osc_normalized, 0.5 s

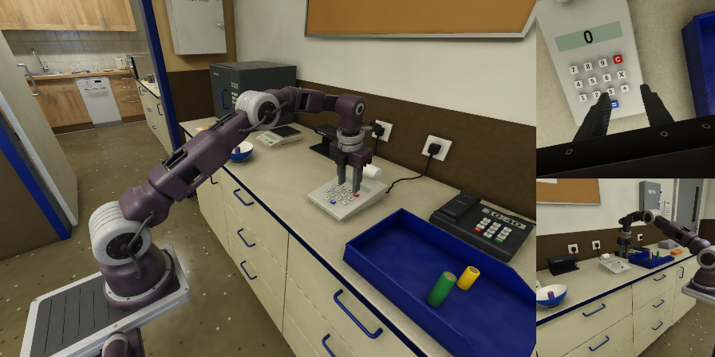R 710 -26 114, 23 0 -97, 0 -100 0, 44. Camera 160 -386 509, 48 71 -53, 83 -56 0

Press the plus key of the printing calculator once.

[0.032, 0.011, -0.200, 0.000, 0.000, 0.000, 0.93]
